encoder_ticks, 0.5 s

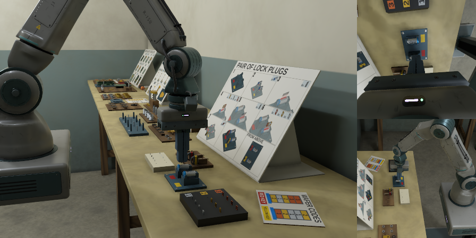R joints -3 26 -33 122 24 38 44, 436 -168 59, 0 1 -100, -100 -1 0, 0. Torso joints 502. Camera 205 -948 331, 27 94 -22, 96 -27 0
2009,2346,1673,3442,2319,2478,2544,0,502

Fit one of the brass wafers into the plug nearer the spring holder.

2014,2354,1679,3444,2326,2469,2538,0,502
